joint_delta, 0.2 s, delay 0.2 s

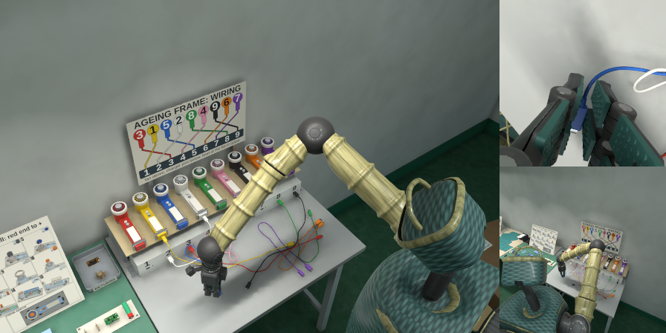R joints 115 1 50 101 113 50 50, 639 164 85, 1 0 -100, 54 -84 0, 12. Torso joints 669. Camera -10 711 1464, 49 -54 -68, -73 -69 2

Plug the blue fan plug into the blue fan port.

R474532544495465555128488
